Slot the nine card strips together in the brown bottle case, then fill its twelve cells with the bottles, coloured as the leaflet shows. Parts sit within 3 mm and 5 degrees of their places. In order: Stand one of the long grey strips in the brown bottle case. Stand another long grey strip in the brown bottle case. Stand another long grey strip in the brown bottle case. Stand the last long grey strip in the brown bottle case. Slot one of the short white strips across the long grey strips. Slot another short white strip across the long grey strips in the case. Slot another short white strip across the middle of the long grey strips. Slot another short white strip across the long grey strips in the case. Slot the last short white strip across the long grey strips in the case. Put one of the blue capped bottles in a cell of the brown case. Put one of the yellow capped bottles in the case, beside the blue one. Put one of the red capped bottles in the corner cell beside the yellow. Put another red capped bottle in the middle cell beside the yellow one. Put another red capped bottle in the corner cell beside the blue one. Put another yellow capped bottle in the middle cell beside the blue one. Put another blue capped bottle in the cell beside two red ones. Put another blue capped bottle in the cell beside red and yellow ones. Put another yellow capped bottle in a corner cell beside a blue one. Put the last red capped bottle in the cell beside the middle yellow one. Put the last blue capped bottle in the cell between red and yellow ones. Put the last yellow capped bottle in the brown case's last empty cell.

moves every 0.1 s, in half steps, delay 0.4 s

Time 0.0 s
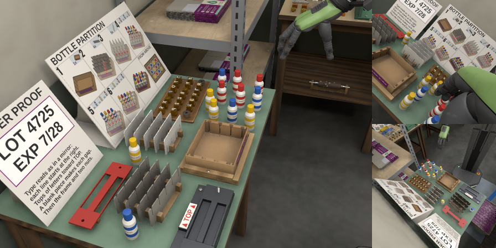C538 R573613463500600500401500515096t515488623i521606624m504606625r487607622e609502495

hold
Rm500498500
Ri498500500m500481499r500489501
Ri496500500m500456485r500458494
Ri495500500m502444462r502436467
Rm502457456r503447447
Ri498500500m502481467r502475456
Rm501495486r501496477
Rm500498493r500499493
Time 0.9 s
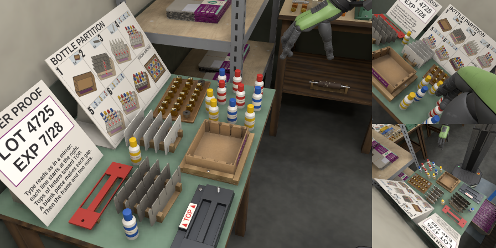C538 R573613463500600500401500515087t515488623i518605624m504574618r487579621e609502495

Rm500500495r500500495
B504500497
B515500490
B529499480
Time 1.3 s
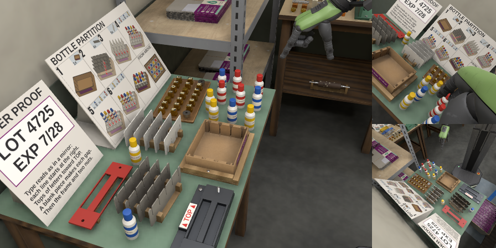C538 R573613463500600500401500515071t515488623i516605624m506544578r490540571e609502495

B543499470
B554498464
B561498460
R498502502 B564498457
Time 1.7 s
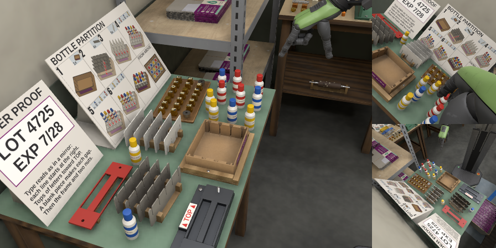C538 R571613465499600500401499516072t515488623i516605624m506544574r490540567e608502496

B563498457
B559498459
R502500500 B550498465
B538499474
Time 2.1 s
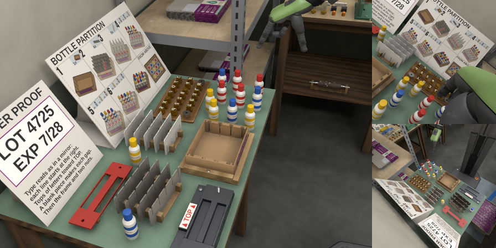C538 R557613479500600500404500527072t515488623i516605624m506544574r490540566e600502505

B523499485
R504496494
B500500504
R504496496 B498500512
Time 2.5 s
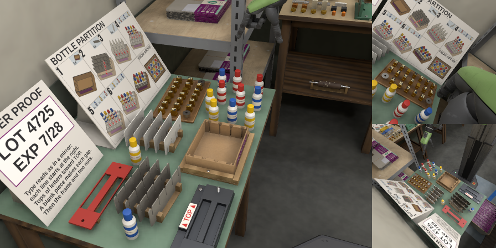C538 R546614495500600500407500537072t515488623i516605624m506544574r490540566e591502516

B497500520
B496500527
B495500534
B495499540
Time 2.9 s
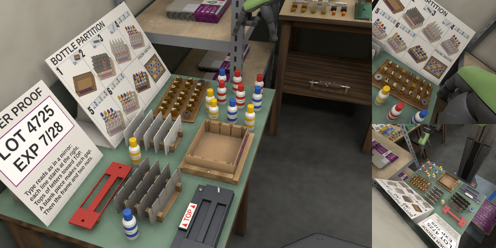C538 R544613497500600500408500538072t515488623i516605624m506544574r490540566e587502519

R500498496 B494499546
B493499552
B492499558
B491499564
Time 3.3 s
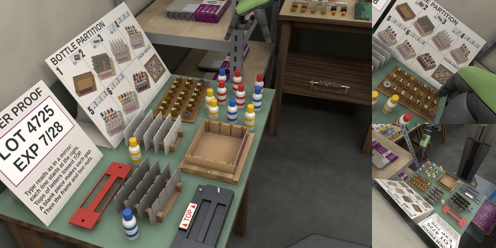C538 R538614491500600500405500531072t515488623i516605624m506544574r490540566e581502516

B490499569
R500498498 B490499574
B490499577
B489499581
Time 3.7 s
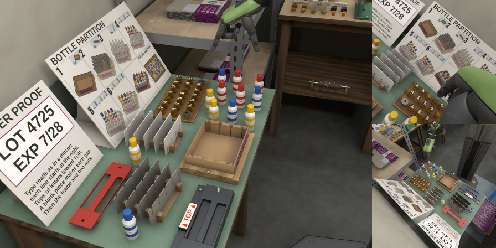C538 R527613477500600500401500516072t515488623i516605624m506544574r490540566e566502509

B489499584
B488499586
B488499588
B488498588
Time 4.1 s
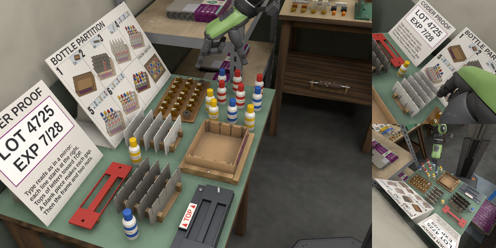C538 R516613455500600500400500494072t515488623i516605624m506544574r490540566e548502496

B488498589
R500500498 B488498589
B489498587
B489498586
